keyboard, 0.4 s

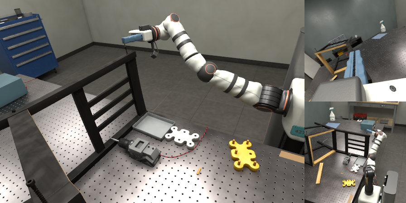R -130 245 807, -79 -7 -61, -61 15 78, 3. Camera 627, -5 56 82, 100 10 0

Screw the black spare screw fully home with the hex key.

> f2 x3
